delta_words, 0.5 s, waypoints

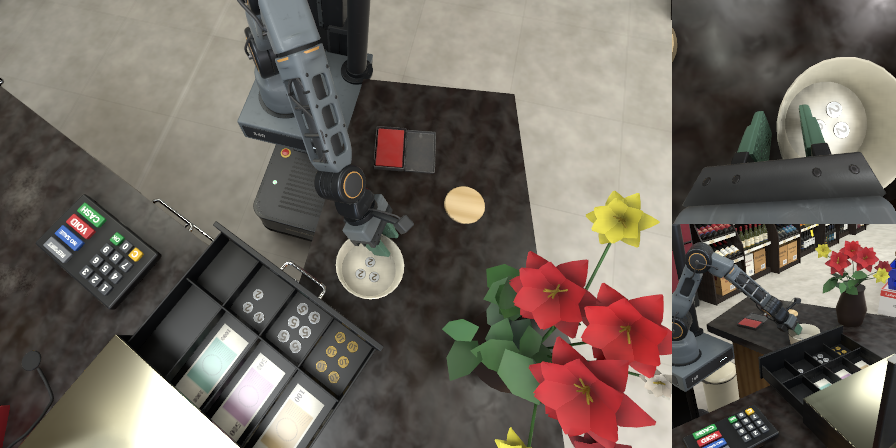R 76 747 199, 48 79 -38, -42 -17 -89, 37. Camera 781, -3 95 31, 100 4 0

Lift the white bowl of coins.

R right 0 tipaway 0 close 37
